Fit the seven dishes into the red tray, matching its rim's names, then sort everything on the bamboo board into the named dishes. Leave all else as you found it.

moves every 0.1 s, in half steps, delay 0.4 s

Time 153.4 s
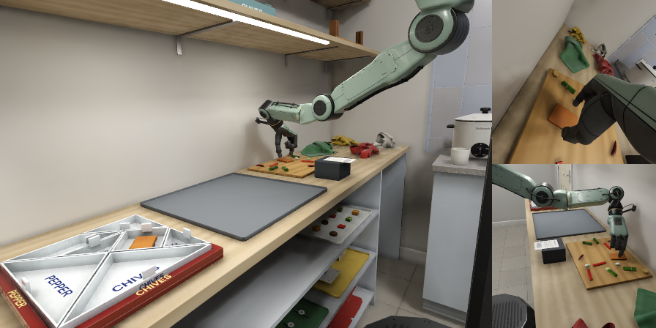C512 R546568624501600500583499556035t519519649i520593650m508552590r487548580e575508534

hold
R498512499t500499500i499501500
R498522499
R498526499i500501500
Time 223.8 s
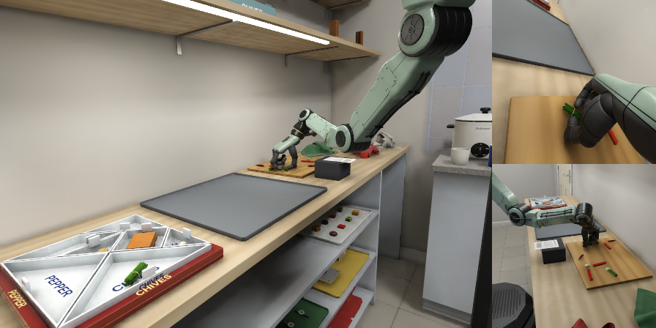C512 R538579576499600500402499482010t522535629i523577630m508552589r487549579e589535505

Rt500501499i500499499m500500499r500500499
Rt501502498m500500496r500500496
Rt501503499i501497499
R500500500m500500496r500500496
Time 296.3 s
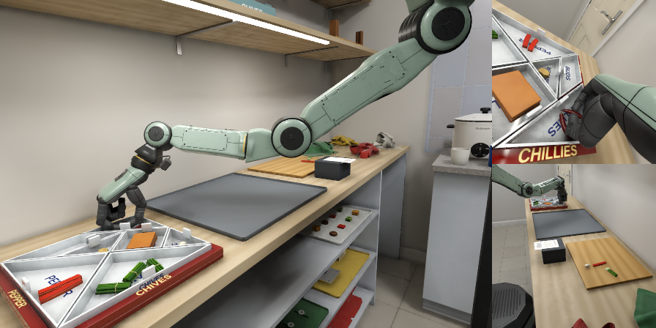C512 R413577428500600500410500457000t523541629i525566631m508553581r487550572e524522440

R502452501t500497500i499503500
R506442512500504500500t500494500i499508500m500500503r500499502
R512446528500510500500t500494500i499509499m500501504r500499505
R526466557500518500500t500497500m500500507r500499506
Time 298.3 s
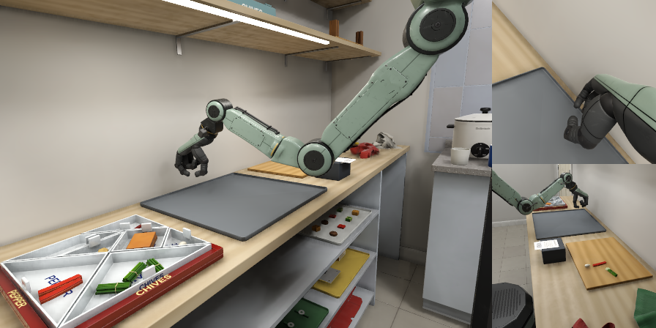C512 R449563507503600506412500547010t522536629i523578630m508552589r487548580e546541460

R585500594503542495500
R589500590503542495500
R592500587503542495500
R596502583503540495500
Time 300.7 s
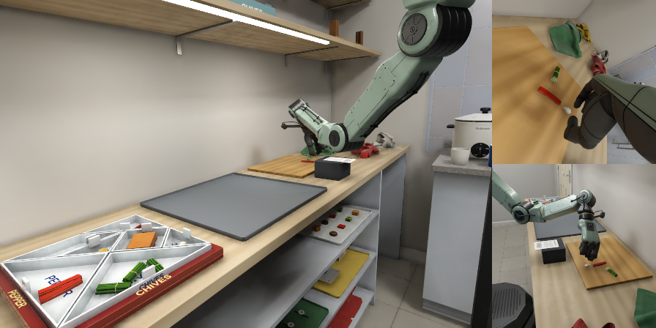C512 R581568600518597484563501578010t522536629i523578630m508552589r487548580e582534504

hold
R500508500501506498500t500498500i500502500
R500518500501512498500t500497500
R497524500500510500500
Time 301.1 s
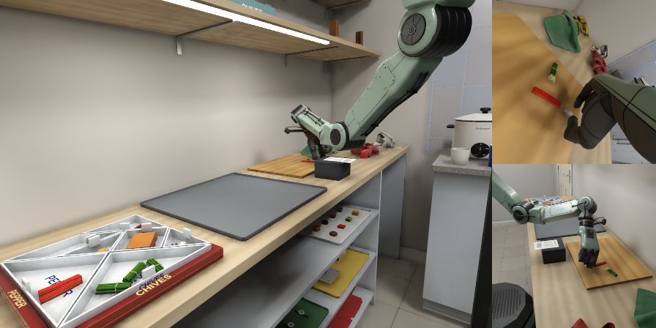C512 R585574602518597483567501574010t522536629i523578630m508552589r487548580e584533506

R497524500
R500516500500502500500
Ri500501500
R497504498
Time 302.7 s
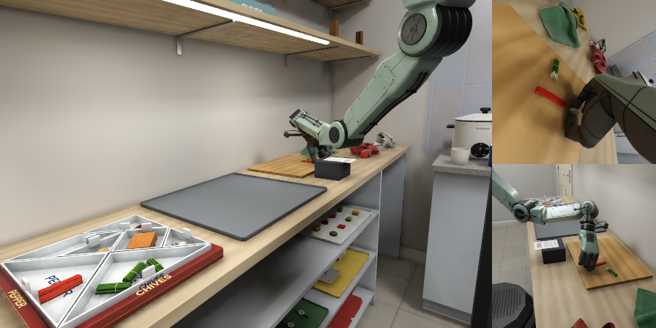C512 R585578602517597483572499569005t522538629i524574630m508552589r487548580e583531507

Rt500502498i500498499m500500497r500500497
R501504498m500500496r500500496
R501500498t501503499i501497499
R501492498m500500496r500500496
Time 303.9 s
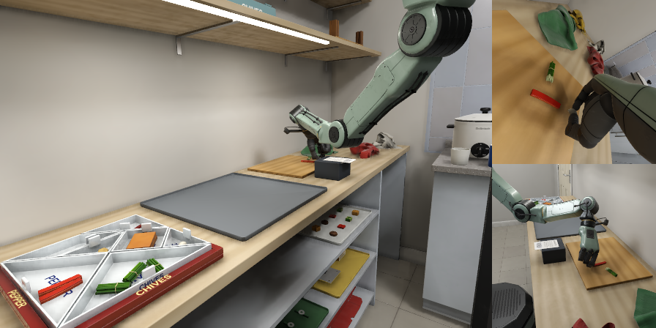C512 R585573602517597482572500569001t523541628i525569630m508553581r487549572e583531507

R498496499
R494474498500498500500i500497499
R485450494502494501500
R454436482502484501500
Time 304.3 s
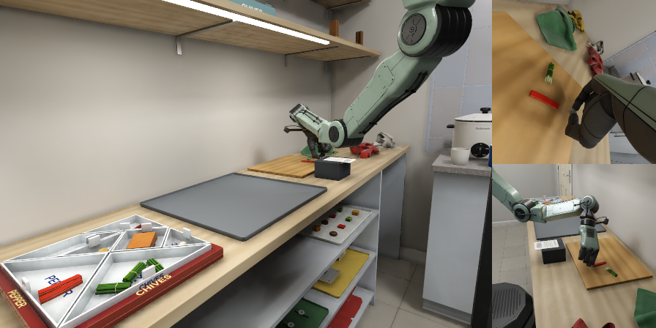C512 R585572602517597482572500569001t523541628i525569631m508553582r487550572e583530507

R423436467500472500500
R395454458502464501500t500504499
R384474452500460503500i501496498m500500499
R381488450500458503500m500500498r500500499
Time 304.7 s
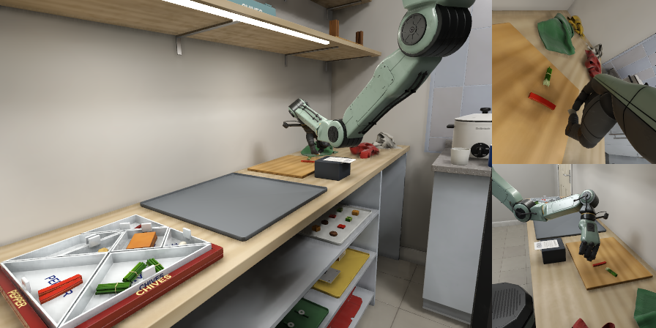C512 R582565601517597484570500572000t522541629i524568631m508553582r487550572e582530507

R380498452500456503500
R378502451499456504500r500500498
R378500451499456504500m500500499
R378500451499456504500
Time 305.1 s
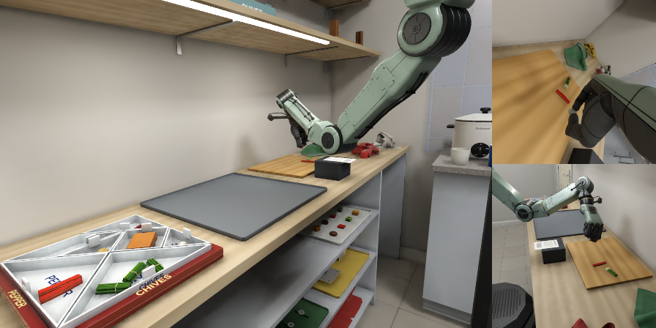C512 R559556592520598491547499588000t522541629i525568631m508553581r487550572e575534500

R379502449499458504500
R379502449499458504500
R380500445499456504500
R383500440498458506500
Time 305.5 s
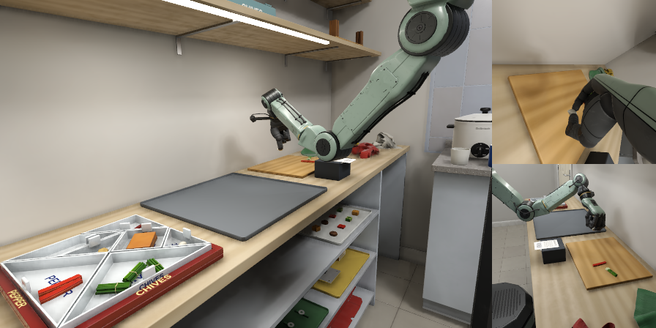C512 R536556583520598497519499598000t522541629i525568631m508553580r487550570e567538491

R390500434498462506500
R394500428498464506500
R397500420498466506500
R405500413498468503500
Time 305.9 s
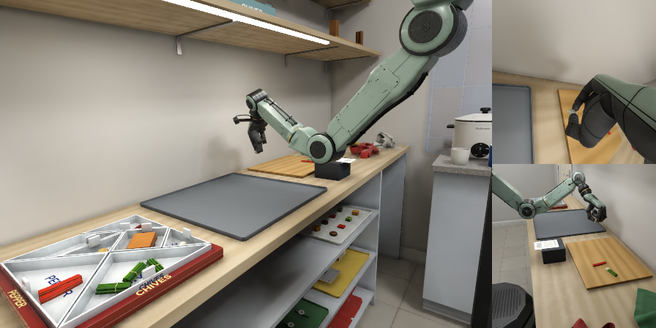C512 R506556569518598504482500598000t522541629i525568631m508553579r487550570e560539484

R412500406498472503500
R421500397497476505500
R430500392497480505500
R438500387497484505500
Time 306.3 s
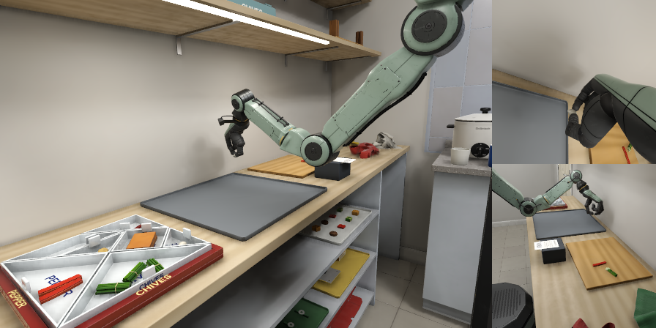C512 R482556553513599507456500590000t522541629i525568631m508553579r487550570e553538478

R446500383497486505500
R456502378497490505500
R466502375496494502500
R474500374496498502500
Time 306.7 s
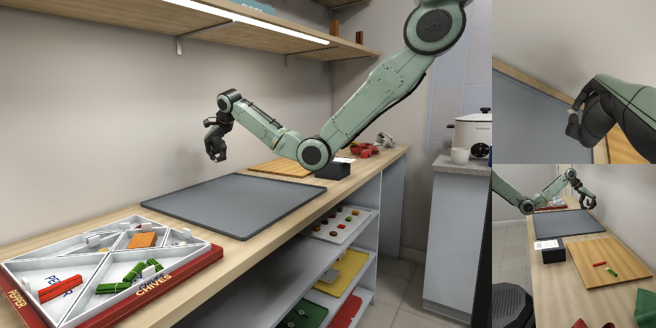C512 R465556529510599507441500581000t522541629i525568631m508553579r487550570e548539468

R482500372496502502500
R490500373496504502500
R495498372496506502500
R498500371497508500500
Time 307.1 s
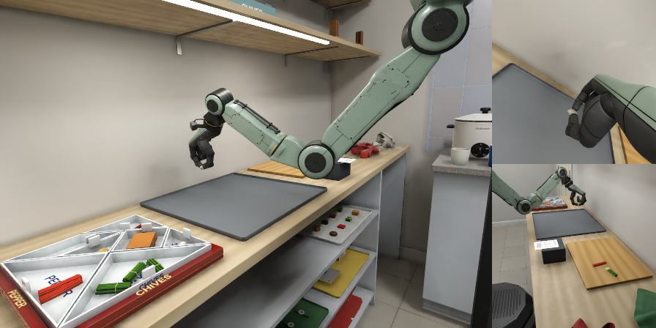C512 R456556502507600506436500577000t522541629i525568631m508553579r487550570e546542456

R501502371497508500500
R501500371496508502500
R501500371498510503500
R501500371499510502500
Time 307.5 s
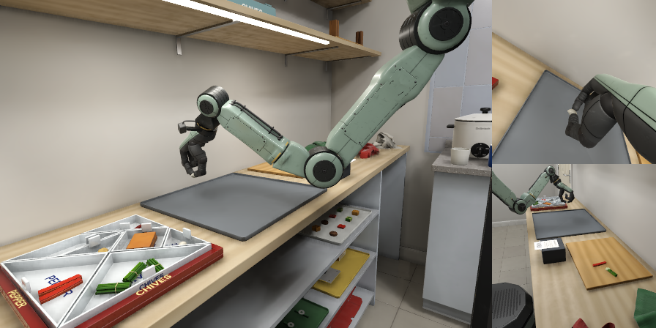C512 R454556477504600504438500579000t522541629i525568631m508553579r487550570e545544443

R501500371497508500500
R501500371496508502500
R501500374496508502500
R502502384497508500500
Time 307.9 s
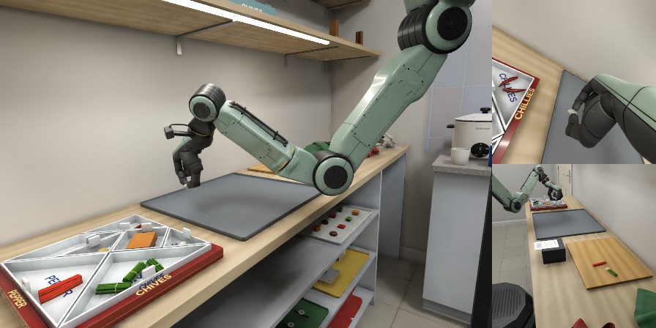C512 R454556448502600503444499583000t522541629i525568631m508553579r487550570e546545429

R502512401497506500500
R500532434499504502500
R500554468
R500562490
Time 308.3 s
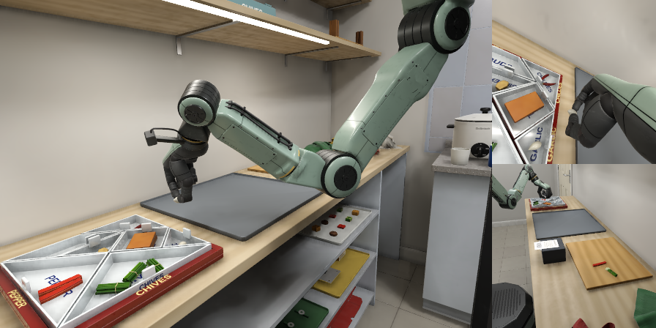C512 R454556415501600501451499587000t522541629i525568631m508553579r487550570e544542415

R501560498
R500546500
R500534500
R500518500
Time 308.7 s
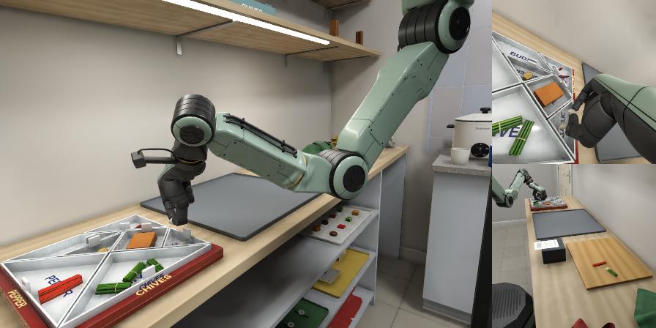C512 R454565403500600501453499588000t522541629i525568631m508553579r487550570e545540408

R500504503
hold
hold
Rt501502499i500497498
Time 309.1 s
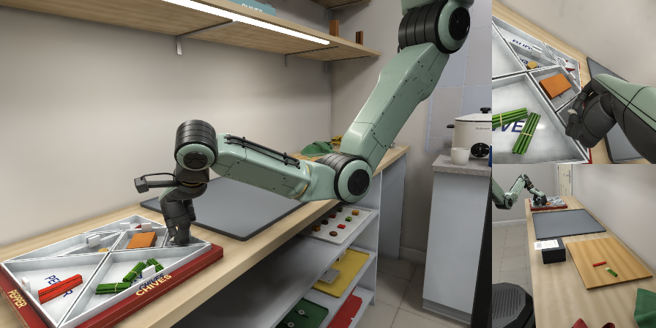C512 R454574403500600501453500588000t522541629i525568631m508553579r487550570e548543409

R500498500t500501500i500499500
R500496500t500499500i500501500
R500492500
R500472500t500499500i500501500
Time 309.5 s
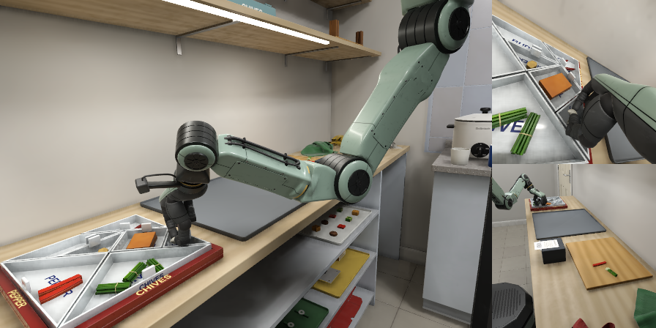C512 R454574403500600500453500588000t522541629i525568631m508553579r487550570e548543409

R501452506t500498500i500502500
R500448527500502500500t500496500i499506500m500500505r500499504
R504458554498504499500t500492501i499509500m500500507r500499506
R505472587498506499500t501494500m500500507r500499507
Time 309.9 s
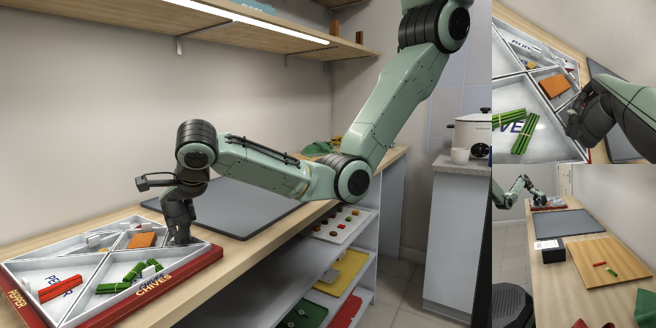C512 R455573403500600500453500588001t522541629i525569631m508553579r487550570e548543409

R506484612500508500500t500497499m500500505r500499505
R507488625501510498500t500500499m500500503r500499504
R506488627501510498500m500500502
R505490624502508501500i500500499
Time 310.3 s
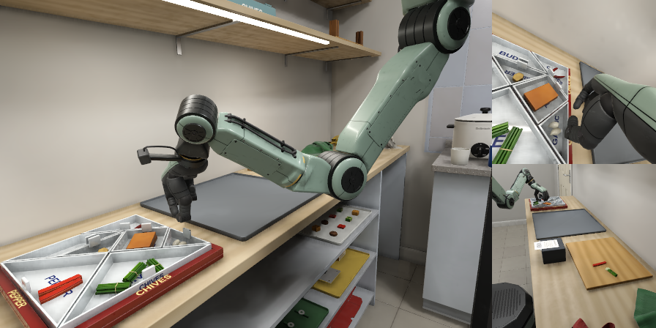C512 R455563411500600500455500589010t522535630i524576631m508552585r487549575e546542411

R508490623502508501500
R509488626501510498500
R506488627501510498500m500500501
R506488627502508501500
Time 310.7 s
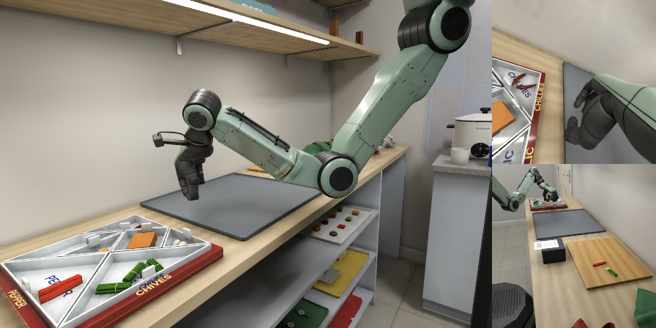C512 R456560439500600499461501592013t522534629i523578631m508552589r487548579e546544423

R509488626502508501500
R513488624502510501500
R517490625502512501500
R523492624502512501500
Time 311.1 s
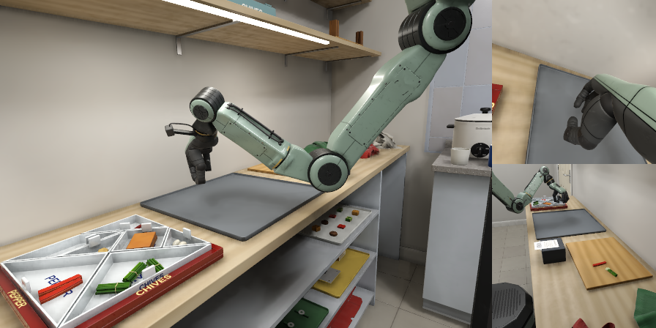C512 R458557467501600499467501594012t522534629i524578630m508552589r487548580e545545435

R528492623502512501500
R535494620502514501500
R541494619503516500500
R548496615503516500500
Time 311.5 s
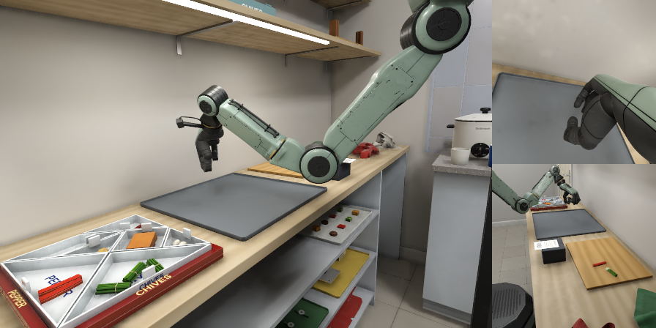C512 R461555495500600499474501597013t522534629i524578630m508552590r487548580e544543448

R554498611502518501500
R562500610500520500500
R569500607500520500500
R573502601503520500500
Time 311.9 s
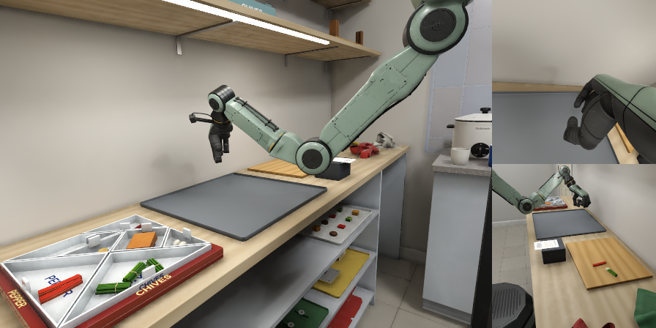C512 R469554522500600500485500599013t522534629i524578630m508552590r487548580e545540461

R579504595503520500500
R585506592503522500500
R591506586502524501500
R597508581500524500500
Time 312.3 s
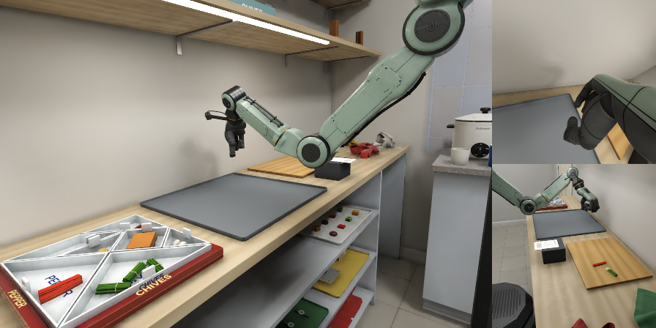C512 R483554546500600499500501600013t522534629i524578630m508552590r487548580e549538472

R601510576501524498500
R603510573501524498500
R604512568501524498500
R605512567503524500500
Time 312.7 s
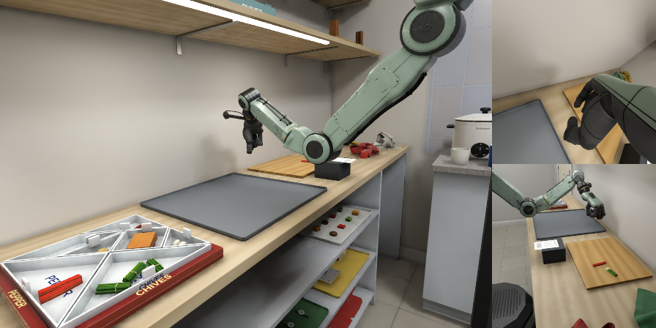C512 R500555564499600500515500599013t522534629i524578630m508552590r487548580e556538482

R606510565503524500500
R607512566500524500500
R605514567500524500500
R605518567501524498500
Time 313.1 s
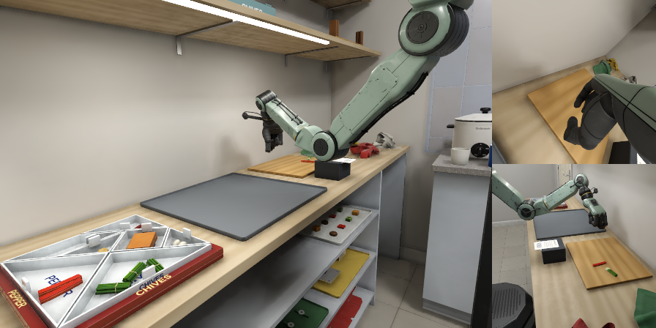C512 R526558583500600500535500594013t522534629i524578630m508552590r487548580e564538490

R603522566501524498500
R598534562501524498500
R588544555503522500500
R561548536503514500500
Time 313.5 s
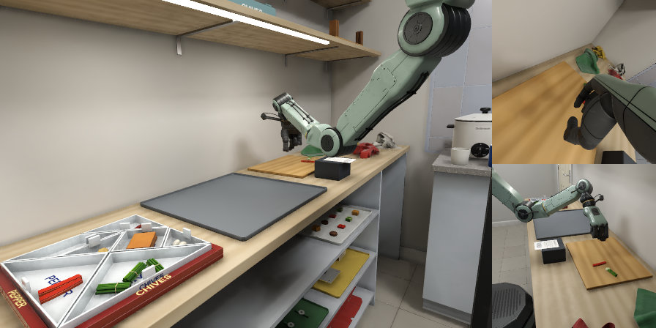C512 R549561598499600499552501586013t522534629i524578630m508552590r487548580e573536497

R531544519503506500500
R510526507
R500508500501500498500
hold
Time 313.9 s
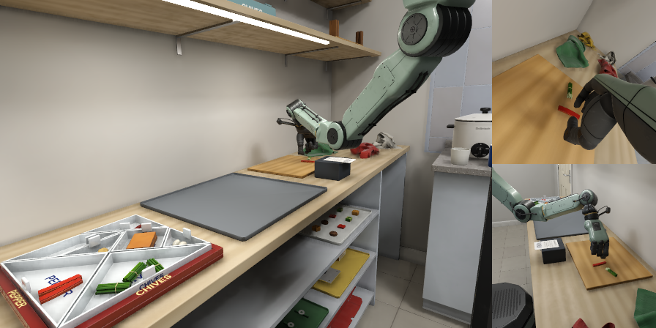C512 R568568609500600499564501576013t522534629i524578630m508552590r487548580e581532505

hold
R499510502500502500500
R499520502500504500500t501501500
R500522500
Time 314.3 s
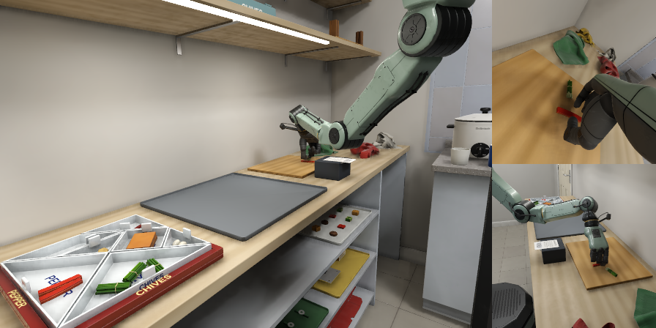C512 R573574612500600500567500575013t522534629i524578630m508552590r487548580e583532506

R500520500t500501500
R500512500
hold
hold
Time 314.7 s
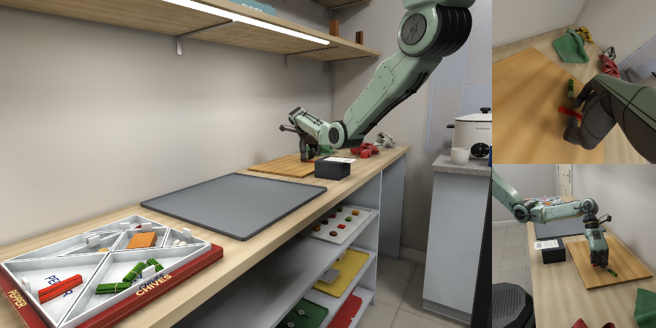C512 R573577612500600500568500574012t522534629i524578630m508552590r487548580e583531506

Rt500503500i500498501
R498502499t500504500i500496501
hold
Rt500503500i500496501
Ri500496500
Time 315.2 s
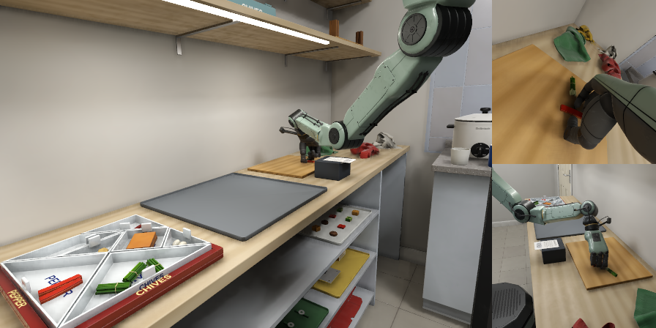C512 R573579612500600500568500573011t522535629i524578630m508552590r487548580e583532506

Ri501495500
Rt500502500i501495500
R498502499t500503500i500499501
Rt500500499i500500499m500500499
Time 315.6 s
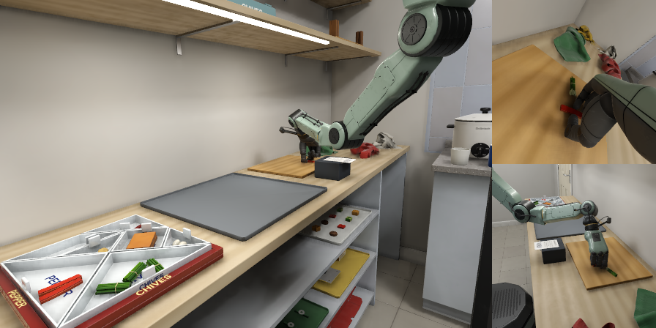C512 R573579612500600500568500573005t522539629i524574630m508552590r487548580e583532506

Rt500502498i500499499m500500496r500500497
R500500500i500498499r500500496
R502492501t500503499i500497500m500500496
R502484501m500500496r500500496
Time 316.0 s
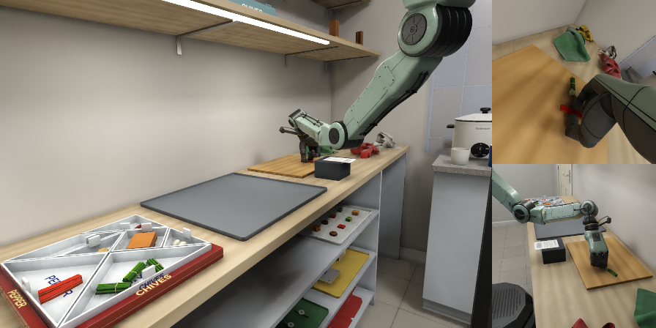C512 R572579612500600500568500573002t522540629i524570631m508552590r487548580e583532506

R500476500m500500496
R500474500i501497499m500500496r500500497
R500478500i501496498m500500496r500501497
R500486500
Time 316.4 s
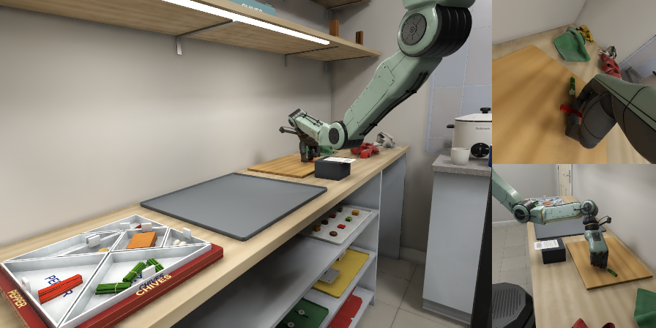C512 R573578612500600500568500574001t522541628i524570630m508553585r487548576e583532506

Rt501503499r500501498
Ri500497499r499502499
hold
hold
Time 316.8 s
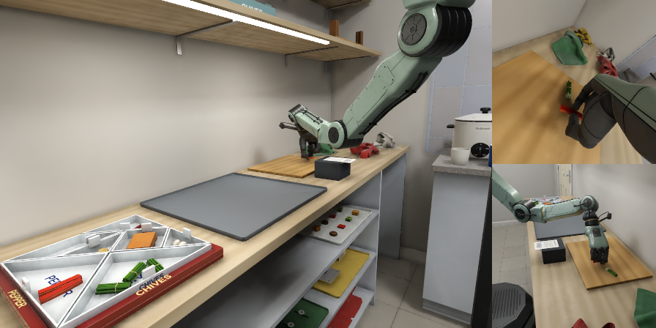C512 R572573612500600500568500574001t522541628i525569630m508553580r487549572e582531507

R490478493500498500500
R474458484502496501500
R444456465502490501500
R415466447502484501500
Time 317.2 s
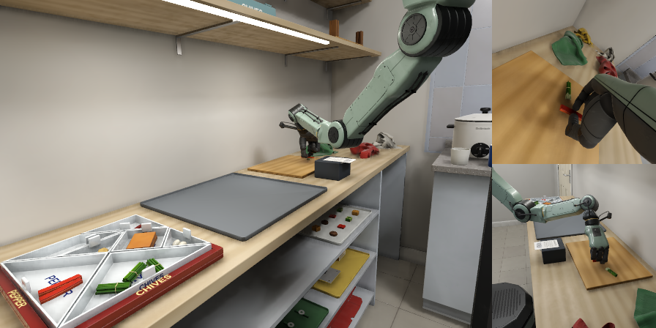C512 R572573612500600500568500574001t522541628i524569630m508553579r486551570e582531507

R397478437502480501500
R393490434499480502500
R391496433499480502500
R391500433500478503500
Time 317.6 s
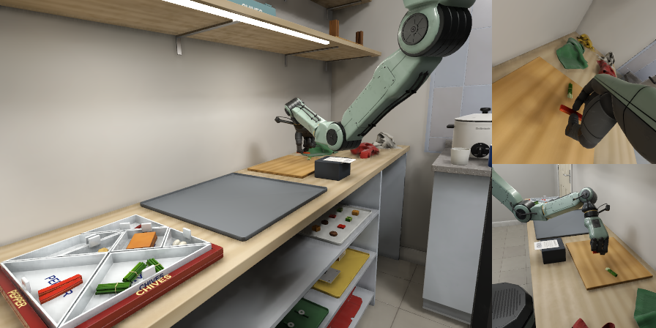C512 R564565607499600501563500577001t522541628i524569631m508553579r486551570e580532504

R393500434500478503500
R391500433500480503500
R393500434499480504500
R393500434499480504500
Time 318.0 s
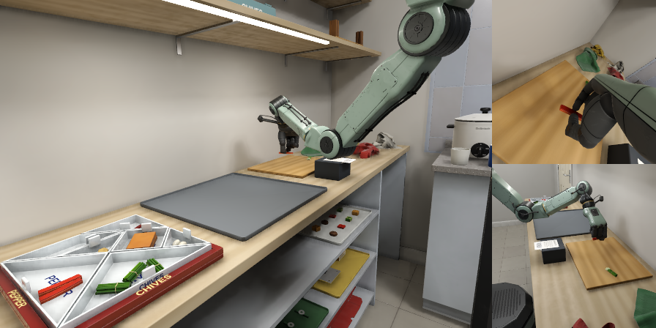C512 R540563592498600502551499586001t522541628i524569631m508553579r486551570e572537495

R393500434500480503500
R392500431500480503500
R395500430499478504500
R398500430499478504500
